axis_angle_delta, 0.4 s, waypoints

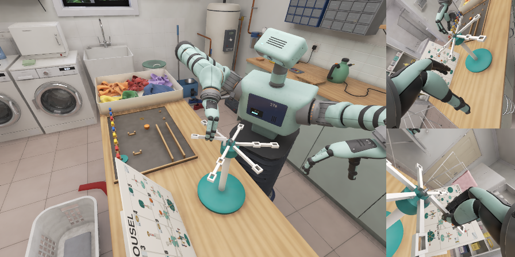R 559 -14 280, 31 15 -94, 74 57 34, 3, tips 12 30 104, 17 45 105, 3 46 105. L 503 294 309, 1 1 -100, -47 88 0, 81, tips 13 10 103, 18 -89 104, 3 -90 105. Base. Camera 935 231 647, -61 -51 -60, -66 75 2

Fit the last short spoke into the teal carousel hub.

right position: 0.2 0.4 -0.3; rotation: -0.61 0.78 -0.16 12.1; gripper: 0.0; thumb: 0.2 1.8 -0.7; index: 0.0 -1.3 -0.6; middle: 0.0 -0.6 -0.3
left position: 0.0 0.1 0.0; thumb: 0.0 0.0 0.0
base: 0.0 0.0 0.0
